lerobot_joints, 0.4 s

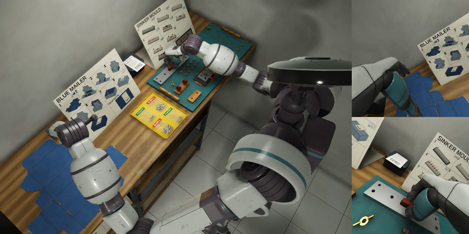R joints 24 35 -9 101 26 -75 20, 689 -390 58, 1 0 -100, 99 -11 1, 10, tips 21 43 153, 34 73 154, 9 73 154. L joints 46 43 -17 102 41 -89 21, 728 371 264, 0 0 -100, -100 0 0, 119, tips 21 13 152, 30 -130 154, 6 -130 154. Torso joints 568. Base. Camera 91 633 1342, 26 -47 -84, -86 -52 3
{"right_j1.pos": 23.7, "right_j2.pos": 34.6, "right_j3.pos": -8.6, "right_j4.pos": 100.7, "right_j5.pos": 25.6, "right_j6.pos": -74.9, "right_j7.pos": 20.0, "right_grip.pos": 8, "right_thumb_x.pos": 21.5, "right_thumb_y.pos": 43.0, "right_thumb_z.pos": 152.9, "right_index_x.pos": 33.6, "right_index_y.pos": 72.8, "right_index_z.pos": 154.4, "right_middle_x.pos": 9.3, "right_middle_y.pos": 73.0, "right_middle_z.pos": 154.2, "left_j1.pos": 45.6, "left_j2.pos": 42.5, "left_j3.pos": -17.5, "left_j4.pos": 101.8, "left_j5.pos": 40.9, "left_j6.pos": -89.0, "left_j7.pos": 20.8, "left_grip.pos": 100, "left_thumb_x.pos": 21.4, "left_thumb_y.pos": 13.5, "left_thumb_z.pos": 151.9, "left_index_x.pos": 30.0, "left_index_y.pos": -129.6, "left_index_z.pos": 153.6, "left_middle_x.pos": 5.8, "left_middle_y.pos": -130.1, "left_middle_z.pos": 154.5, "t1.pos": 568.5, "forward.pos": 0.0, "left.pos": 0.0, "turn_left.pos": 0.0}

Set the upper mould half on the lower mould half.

{"right_j1.pos": 24.9, "right_j2.pos": 35.6, "right_j3.pos": -7.9, "right_j4.pos": 103.1, "right_j5.pos": 26.9, "right_j6.pos": -78.4, "right_j7.pos": 20.4, "right_grip.pos": 0, "right_thumb_x.pos": 25.6, "right_thumb_y.pos": 76.8, "right_thumb_z.pos": 138.3, "right_index_x.pos": 30.7, "right_index_y.pos": 56.3, "right_index_z.pos": 147.9, "right_middle_x.pos": 7.8, "right_middle_y.pos": 57.1, "right_middle_z.pos": 146.3, "left_j1.pos": 45.4, "left_j2.pos": 42.6, "left_j3.pos": -17.4, "left_j4.pos": 102.0, "left_j5.pos": 40.9, "left_j6.pos": -89.0, "left_j7.pos": 20.8, "left_grip.pos": 100, "left_thumb_x.pos": 21.3, "left_thumb_y.pos": 13.5, "left_thumb_z.pos": 151.9, "left_index_x.pos": 30.0, "left_index_y.pos": -129.5, "left_index_z.pos": 153.6, "left_middle_x.pos": 5.8, "left_middle_y.pos": -130.1, "left_middle_z.pos": 154.5, "t1.pos": 568.8, "forward.pos": -0.1, "left.pos": -0.2, "turn_left.pos": 0.0}
